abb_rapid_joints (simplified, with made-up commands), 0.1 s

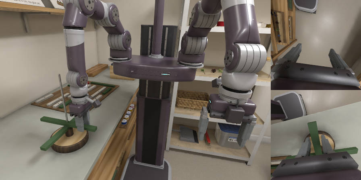R joints 13 44 22 109 4 5 75, 379 -261 104, 0 1 -100, 100 -5 0, 38. L joints 7 41 6 94 0 39 -7, 499 246 239, 0 0 -100, 0 100 0, 94. Torso joints 876. Base. Camera 898 82 531, -90 -19 -39, -22 98 2
T_ROB_R: MoveAbsJ [13.0,44.3,22.0,109.2,4.4,4.5,75.3], v10, fine, tool0;
T_ROB_R: g_MoveTo 37.8;
T_ROB_L: MoveAbsJ [7.5,41.1,5.8,94.3,0.0,38.9,-7.5], v10, fine, tool0;
T_ROB_L: g_MoveTo 94.0;
Set_torso [876.2];
Set_base [0.0,0.0,0.0];

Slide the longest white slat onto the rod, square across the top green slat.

T_ROB_R: MoveAbsJ [12.1,41.8,21.5,111.3,3.5,5.4,76.8], v100, fine, tool0;
T_ROB_L: MoveAbsJ [7.5,41.0,5.8,94.3,0.0,38.8,-7.5], v10, fine, tool0;
Set_base [0.0,0.1,0.0];
